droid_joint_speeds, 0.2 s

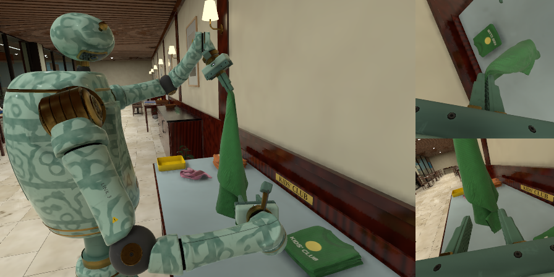R joints 18 26 -4 77 137 -92 -59, 478 -201 297, 26 96 -10, 97 -26 0, 44. L joints 99 25 -60 89 122 -114 -32, 518 64 628, 38 -36 -85, -62 58 -53, 3. Torso joints 493. Base. Camera 167 -831 659, 27 93 -23, 96 -28 -3

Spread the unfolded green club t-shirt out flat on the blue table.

[0.00, 0.00, 0.00, 0.00, 0.00, 0.00, 0.00, 0.60, 0.12, -0.15, -0.08, -0.33, 0.34, -0.32, -0.41, 0.95, 0.000, 0.000, 0.000, 0.00]
